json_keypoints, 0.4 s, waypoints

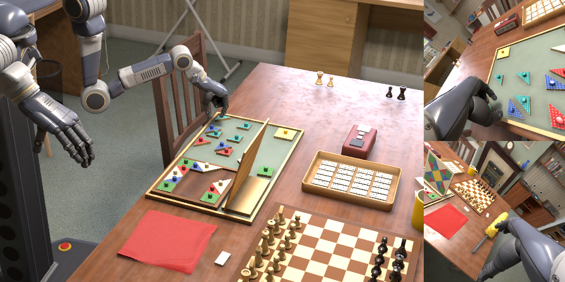R 324 -449 362, 0 0 -100, 100 0 0, 96, tips 15 -12 123, 21 106 124, 4 106 125, -13 107 122, -28 104 102. L 455 356 60, 0 -1 -100, -88 -47 0, 13, tips 15 -27 125, 15 -67 126, 6 -44 74, -10 -40 66, -21 -39 60. Base. Camera 873 -1413 1024, -20 84 -51, 97 25 2
{"right": {"points": [324.7, -448.9, 481.8, 266.5, -448.7, 362.0, 382.5, -448.7, 361.7], "thumb": [14.9, -12.0, 123.1], "index": [21.1, 105.6, 124.2], "middle": [3.9, 106.3, 125.3], "ring": [-12.5, 106.7, 121.6], "little": [-28.1, 104.4, 102.2]}, "left": {"points": [455.3, 356.3, 180.5, 440.7, 347.8, 60.5, 470.0, 363.5, 60.4], "thumb": [15.1, -26.9, 124.8], "index": [15.1, -66.7, 125.8], "middle": [6.3, -43.7, 74.0], "ring": [-9.7, -40.1, 65.8], "little": [-21.3, -39.4, 59.7]}, "base": [0.0, 0.0, 0.000]}

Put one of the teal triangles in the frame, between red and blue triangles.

{"right": {"points": [324.0, -448.7, 481.1, 265.9, -448.6, 361.2, 381.9, -448.6, 361.1]}, "left": {"points": [462.0, 419.0, 172.5, 448.7, 409.3, 52.5, 475.2, 429.2, 52.5], "thumb": [15.2, -26.8, 124.9], "index": [15.0, -66.9, 125.7], "middle": [6.3, -43.8, 73.2], "ring": [-9.7, -40.2, 65.6], "little": [-21.0, -38.7, 59.0]}, "base": [0.1, -0.2, 0.000]}
